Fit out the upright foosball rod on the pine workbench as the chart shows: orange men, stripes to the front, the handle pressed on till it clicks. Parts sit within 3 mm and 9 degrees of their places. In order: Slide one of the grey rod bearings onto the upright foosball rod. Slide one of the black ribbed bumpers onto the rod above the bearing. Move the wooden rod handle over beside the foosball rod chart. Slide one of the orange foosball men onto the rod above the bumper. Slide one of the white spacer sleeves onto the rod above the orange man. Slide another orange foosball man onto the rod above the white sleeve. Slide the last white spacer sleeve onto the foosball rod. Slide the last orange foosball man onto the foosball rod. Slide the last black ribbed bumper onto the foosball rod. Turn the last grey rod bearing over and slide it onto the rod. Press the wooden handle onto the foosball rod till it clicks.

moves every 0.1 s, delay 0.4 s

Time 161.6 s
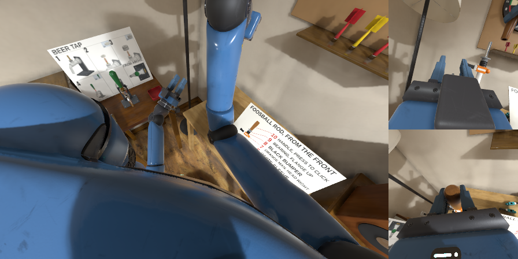C561 R542551375543549576585505448033e527599304 L488605382553453570575488435037e460653264

R500503502 L500499499
hold
hold
hold
hold
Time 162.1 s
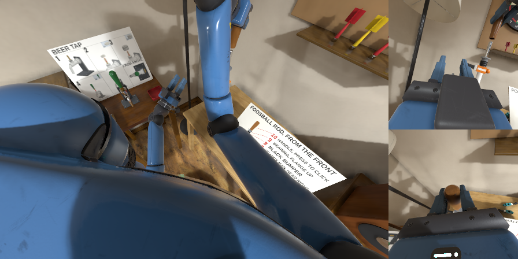C561 R541552386550551571582500443033e527592307 L488605382553453570575488435037e460653264

R500504500
R500508500
R500509499
R500508499
R500509500
R500511500
R500515500
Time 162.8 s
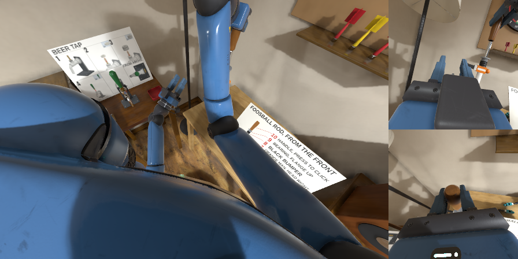C561 R541555386549551571582500443033e527594306 L488605382553453570575488435037e460653264

R500520500
R500524500
R500525500
R500521500
R500514499
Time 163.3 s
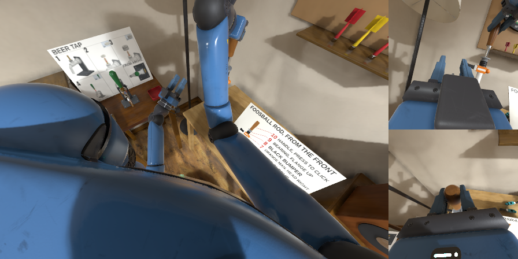C561 R541563386549551571582500443033e528600304 L488605382553453570575488435037e460653264

R500507499
hold
hold
hold
R500503500
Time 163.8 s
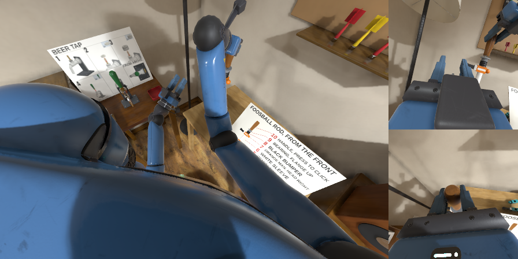C561 R541573386549550571582500443033e529608300 L488605382553453570575488435037e460653264

R500507500
R500510500
R500512500
R500513500498500500500
hold
hold
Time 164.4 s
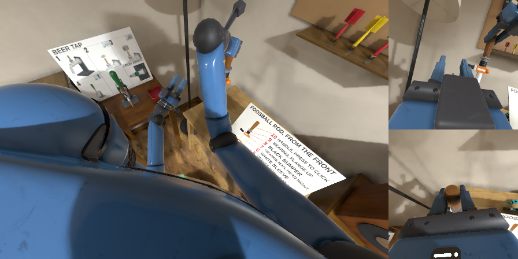C561 R541573386550549572582501443033e530609300 L488605382553453570575488435037e460653264

R500506501
R500501500
R500497500
R501494500
hold
hold
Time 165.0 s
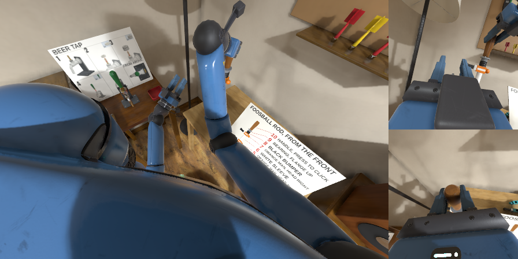C561 R541573386550549571582500443033e529608300 L488605382553453570575488435037e460653264

R501496500
R501499500500500500516
hold
hold
hold
hold
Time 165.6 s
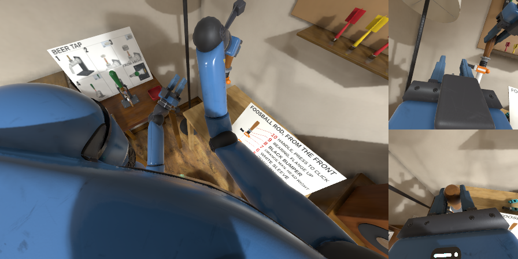C561 R541573386549551571582500443033e529608300 L488605382553453570575488435037e460653264

hold
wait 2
R496495495
R493489490
R490485486
R489483484
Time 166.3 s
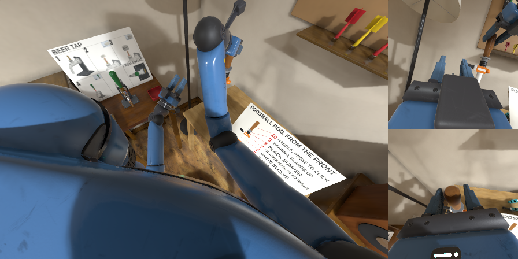C561 R541573386549551571582500443049e530608300 L488605382553453570575488435037e460653264

R488481483
R487480482
R486479481
R486479481
R489482484
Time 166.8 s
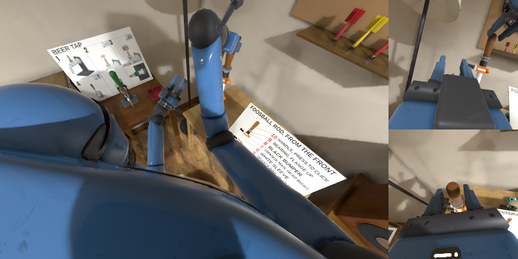C561 R537566379549551571582500443049e524604300 L488605382553453570575488435037e460653264

R493488489
R497495495
hold
hold
hold
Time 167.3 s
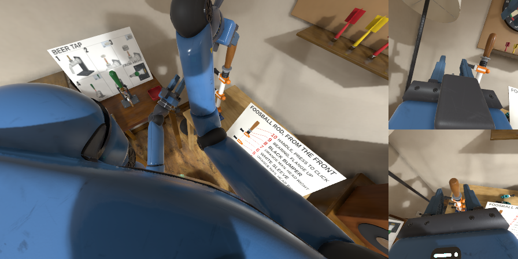C561 R530556370549551571582500443049e518599300 L488605382553453570575488435037e460653264

hold
hold
hold
hold
hold
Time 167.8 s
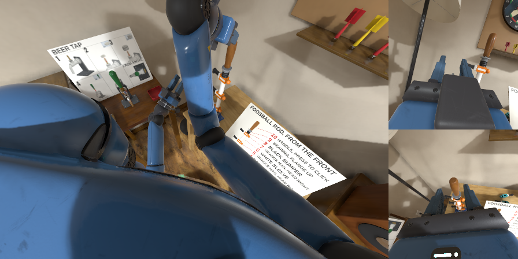C561 R529555369549551571582500443049e517598299 L488605382553453570575488435037e460653264

hold
hold
hold
hold
hold
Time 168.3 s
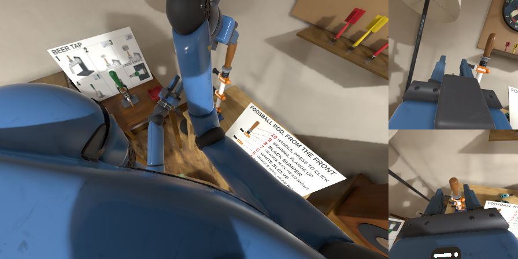C561 R529555369549551571582500443049e517598299 L488605382553453570575488435037e460653264

done
